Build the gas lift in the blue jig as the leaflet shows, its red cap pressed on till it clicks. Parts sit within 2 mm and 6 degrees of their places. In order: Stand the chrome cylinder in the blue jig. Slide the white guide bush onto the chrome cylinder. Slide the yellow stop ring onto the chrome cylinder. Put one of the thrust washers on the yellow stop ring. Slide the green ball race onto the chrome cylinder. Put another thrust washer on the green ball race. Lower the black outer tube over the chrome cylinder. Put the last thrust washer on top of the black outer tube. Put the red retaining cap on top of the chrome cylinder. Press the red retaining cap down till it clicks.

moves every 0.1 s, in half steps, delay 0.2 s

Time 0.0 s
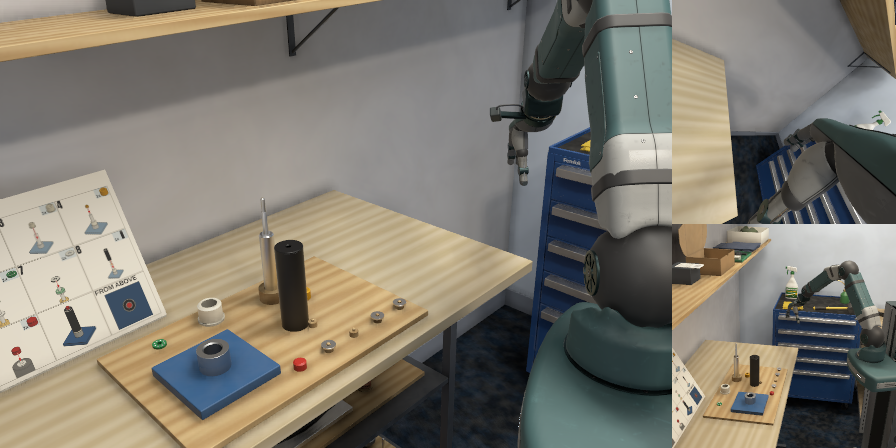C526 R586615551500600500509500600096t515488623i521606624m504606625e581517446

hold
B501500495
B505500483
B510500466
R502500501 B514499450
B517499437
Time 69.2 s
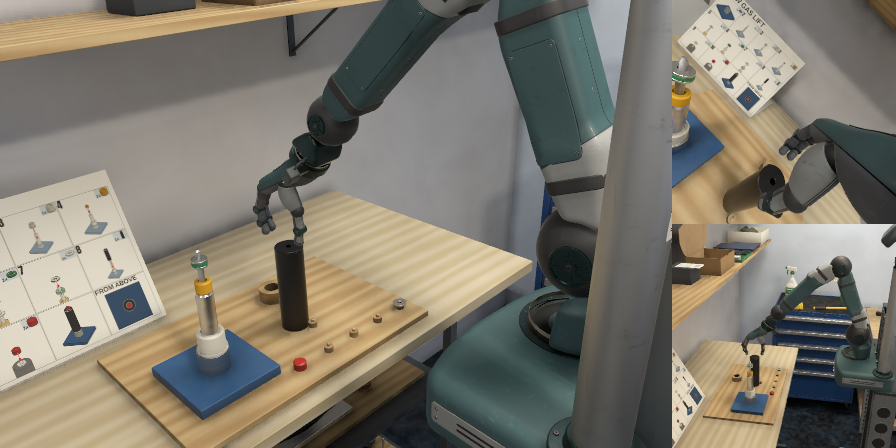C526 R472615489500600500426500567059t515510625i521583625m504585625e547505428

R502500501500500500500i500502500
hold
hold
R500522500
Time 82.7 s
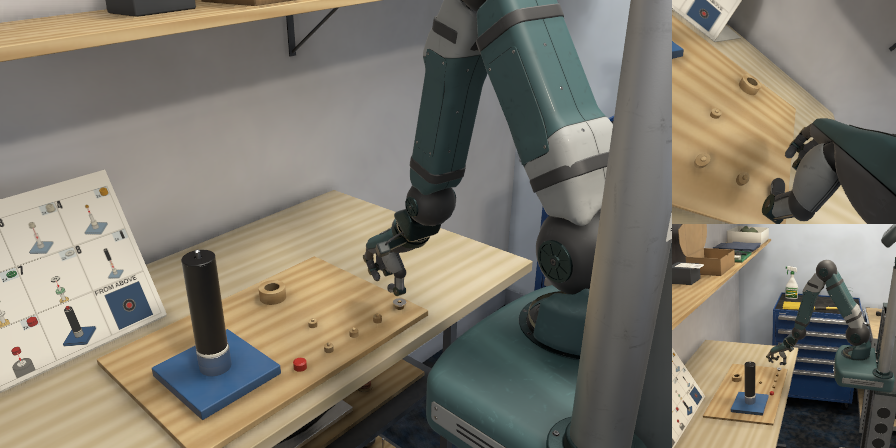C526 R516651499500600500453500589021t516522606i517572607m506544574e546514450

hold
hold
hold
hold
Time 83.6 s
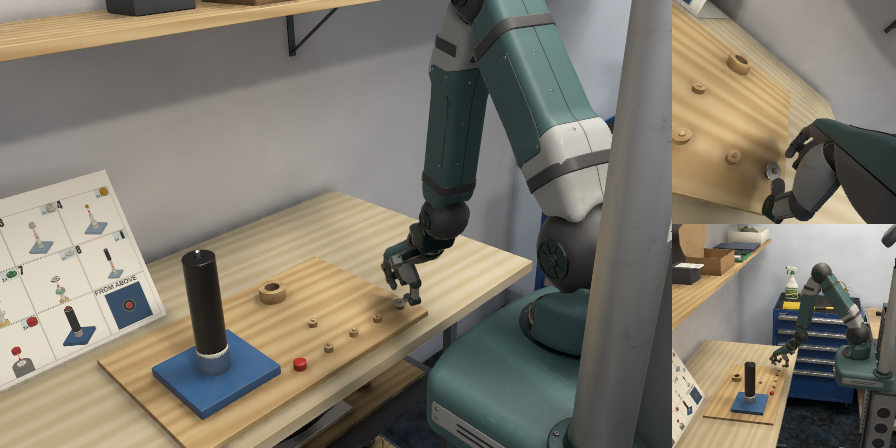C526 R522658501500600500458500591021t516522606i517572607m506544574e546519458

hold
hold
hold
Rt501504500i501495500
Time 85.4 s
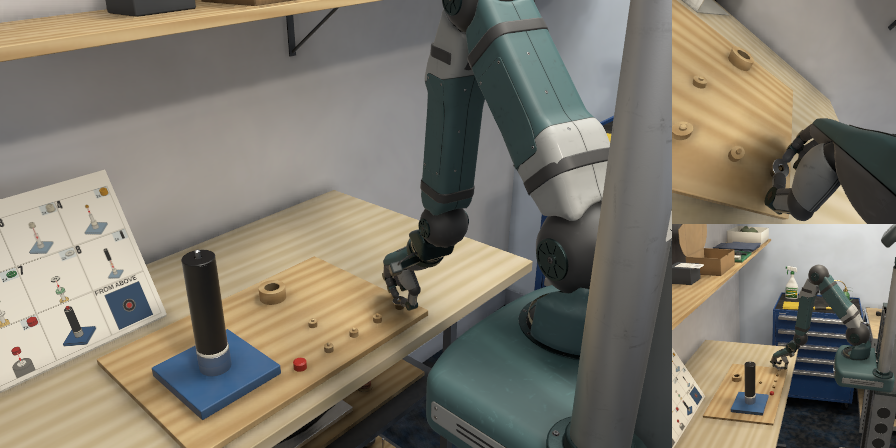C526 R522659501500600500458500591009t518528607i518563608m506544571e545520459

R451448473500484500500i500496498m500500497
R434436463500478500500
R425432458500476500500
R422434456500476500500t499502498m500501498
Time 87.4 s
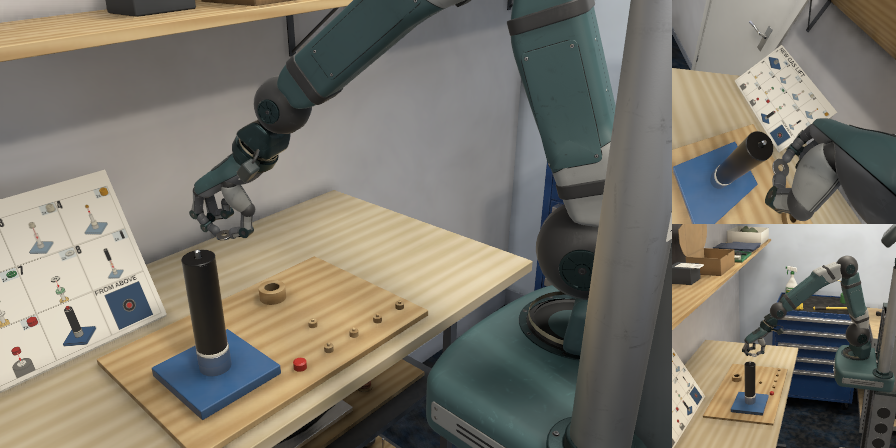C526 R451603462501600500410501543010t517529607i518563608m506545564e546504420

R487506490
hold
hold
hold
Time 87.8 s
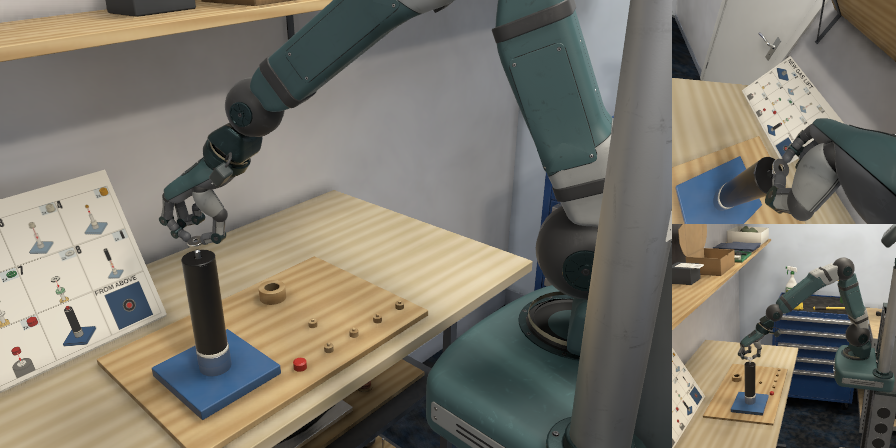C526 R443603457500600500408500538010t517529607i518563608m506545564e542505420

hold
R500502500496506502500
R502504501491514504500
R502506504487520506500
R502506504485522505500
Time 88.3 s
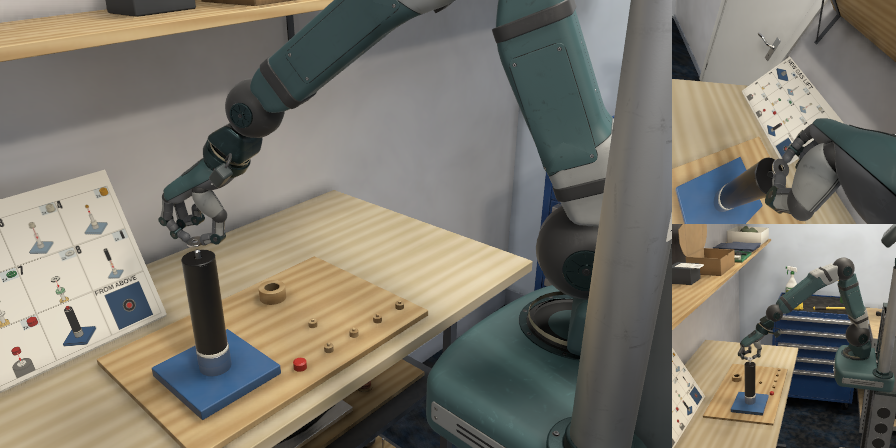C526 R443603457499600499408500539010t517529607i518563608m506545564e542505420

R501506503487520506500
R502508501490518506500
R502512501492512505500
R502518501
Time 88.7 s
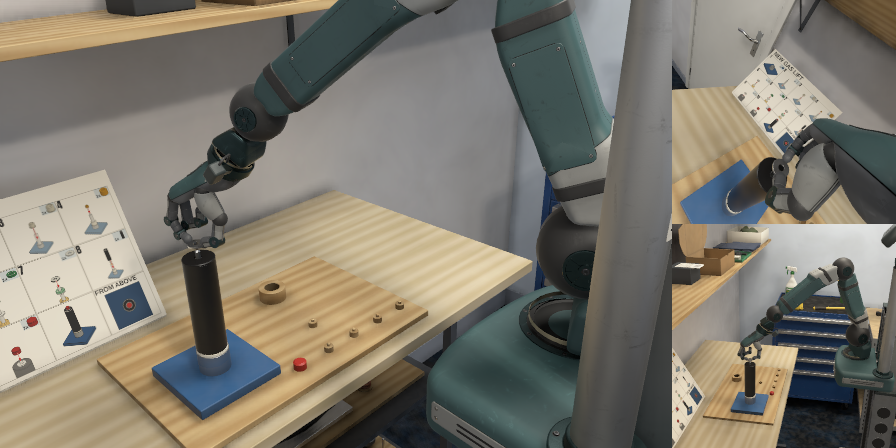C526 R443604457495599490415501552010t517529607i518563608m506545564e542505421

R501520503
R502522501
R500514500
hold
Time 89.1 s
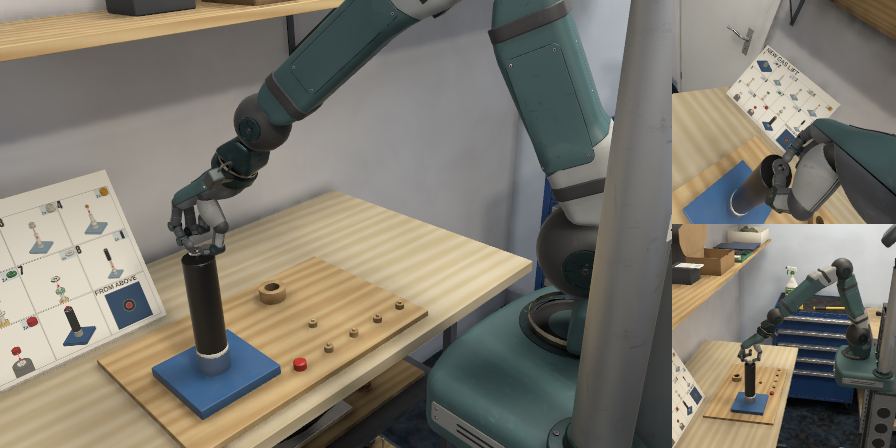C526 R443607457492599487418501557010t517529607i518563608m506545564e540506421

hold
Rt500501499i501496498
Ri500499500
Rt500499500i500501500
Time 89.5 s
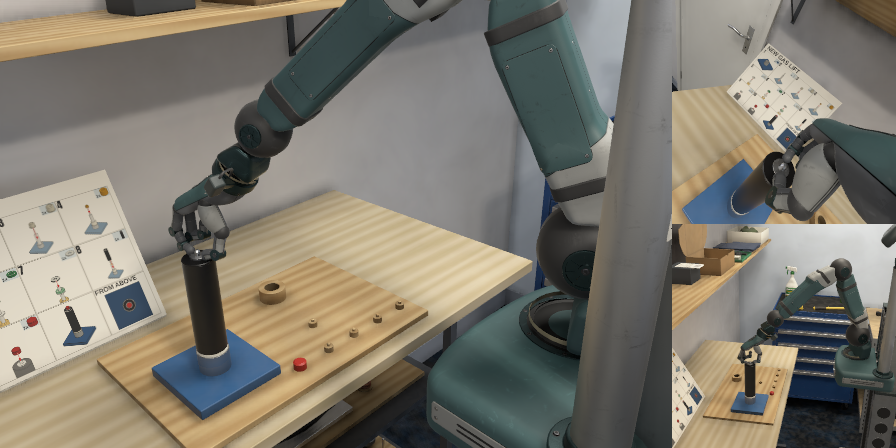C526 R443609457492599487418501557010t517529607i518563608m506545564e540506422

Rt500497500i500503500
Rt499494500i499505500
Rt499492501i499510500m500499504
Rt499492502i499510500m500500506
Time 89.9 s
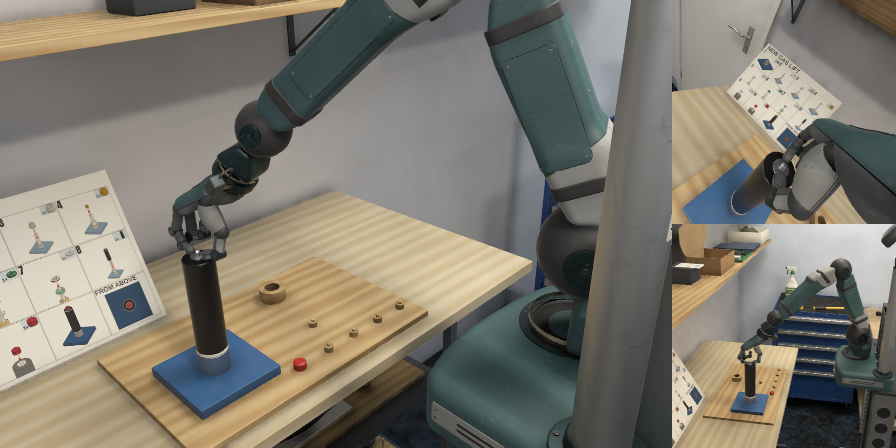C526 R443609457492599487418501557011t517528606i518564608m506545564e540506422

Rt499494500i499508500m500500506
R500498500m500500506
R500484500i500499500
R502468501t501500500i500497500
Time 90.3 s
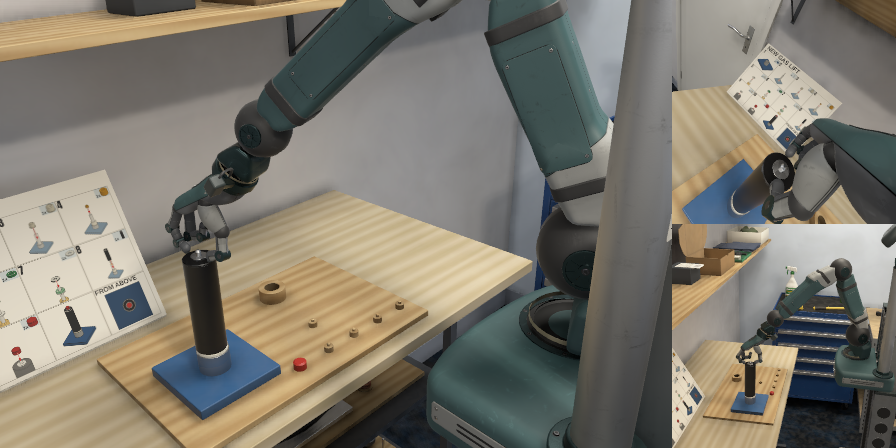C526 R443609457492599487418501557024t516520607i517574608m506544570e540506422

R508466507500502500500t501503500m500500501
R518480513t500504500i500498500
R536500526503504499500t500503500
R558520535504506498500t500502500
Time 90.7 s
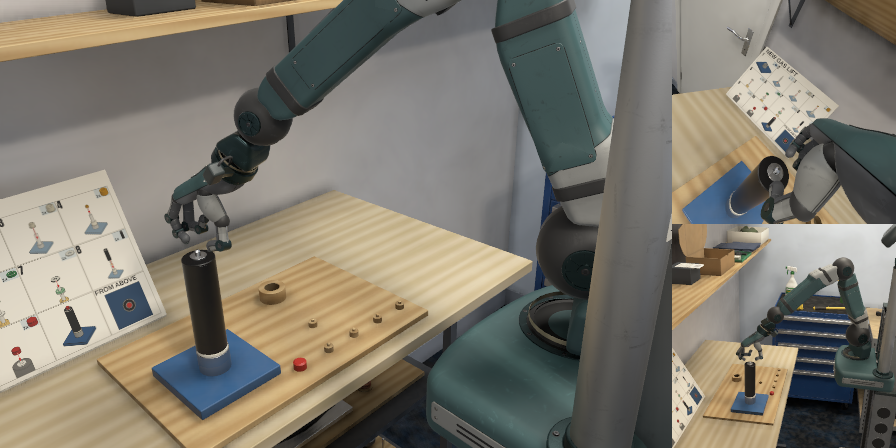C526 R444604457492599487418501557024t517519606i517573608m506544574e542505421

R570546535505506496500
R571566529505504496500
R564582517505500496500
R560588508507498497500
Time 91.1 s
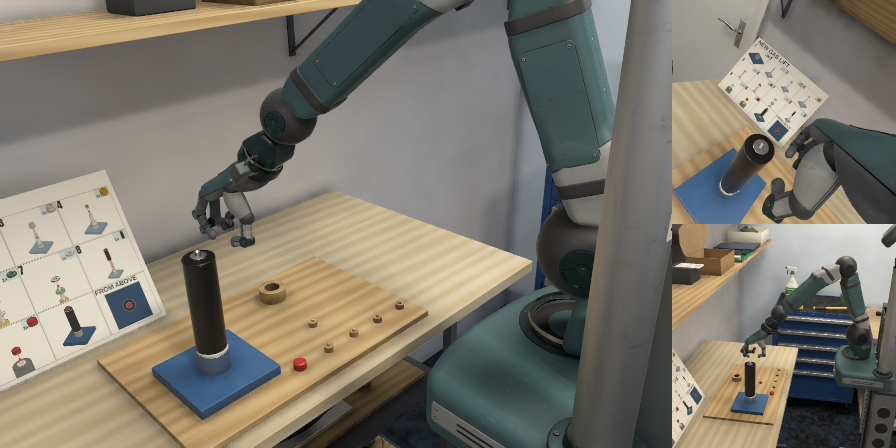C526 R454608463493599490420500560020t517522606i517572608m506544574e546504421

R554592499507496497500
R548596494505494496500
R541596490506492494500
R536598486505492496500
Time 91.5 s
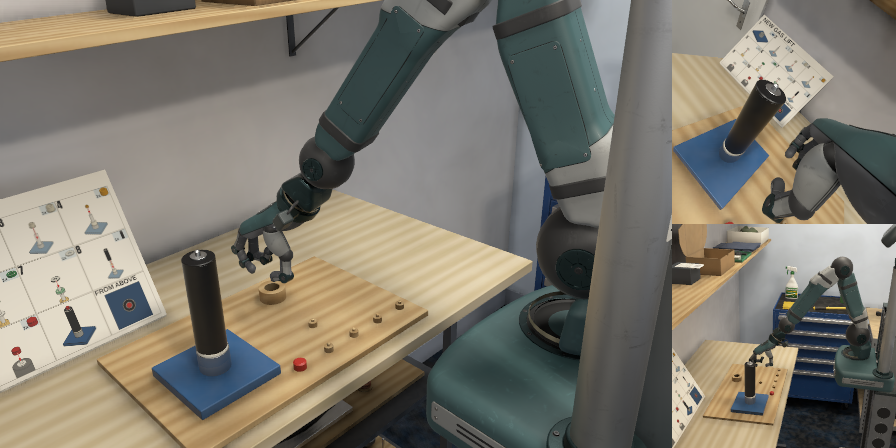C526 R467626465495600494420500560020t517522606i517572608m506544574e543506424

R531594483507492497500
R527586481505490496500
R519566483504492498500
R512548488503494499500
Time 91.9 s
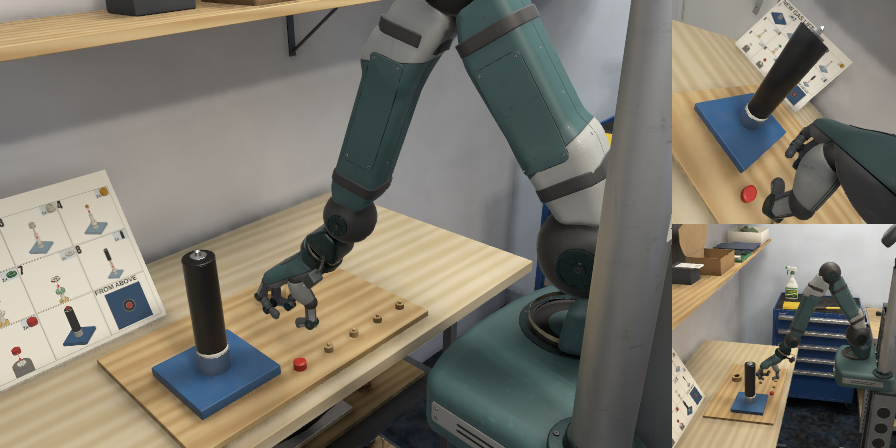C526 R474645462499600498416500555020t517522606i517572608m506544574e531512432

R506526494
hold
hold
hold
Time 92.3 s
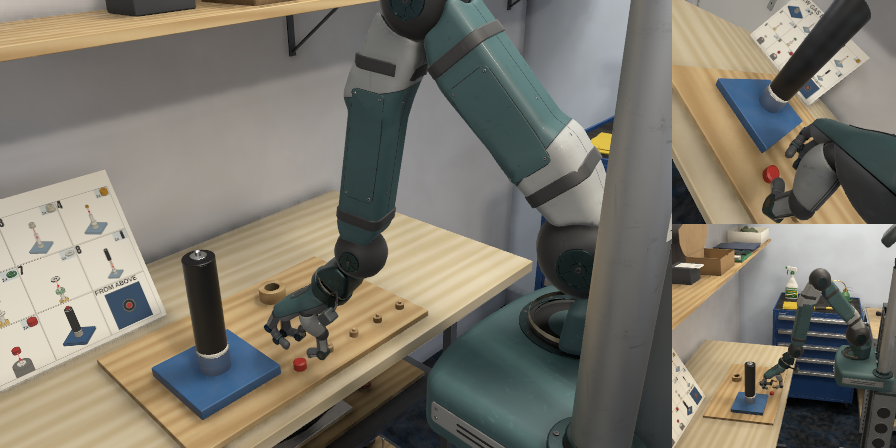C526 R477656459500600500414500551020t517522606i517572608m506544574e523518436

hold
R500516500t500499500
R500530500t500502499i500497499m500500499
R499536502t500499500i500499500m500500501
R499530502t500502500i500498500m500499500
